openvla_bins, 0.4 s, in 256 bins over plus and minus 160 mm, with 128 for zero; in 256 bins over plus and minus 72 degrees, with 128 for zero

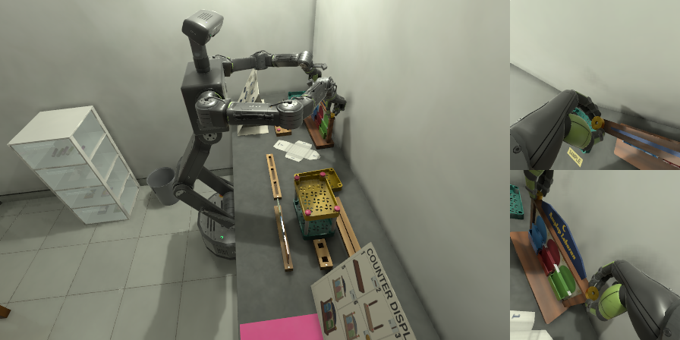R 390 -282 1285, 7 72 69, 80 -46 39, 23, tips 15 28 124, 24 65 125, 6 66 124, -10 40 65, -21 39 59. L 355 -488 1499, 9 72 69, -61 58 -53, 22, tips 15 -29 124, 23 -65 125, 7 -66 125, -10 -40 64, -21 -39 57. Base. Camera 925, -8 -72 -69

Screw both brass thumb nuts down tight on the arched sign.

128 128 128 130 144 144 16 128 130 128 128 126 128 128 126 128 128 128 126 129 128 125 129 128 128 130 144 144 15 129 126 128 128 131 128 128 130 128 128 128 126 128 128 127 128 128 128
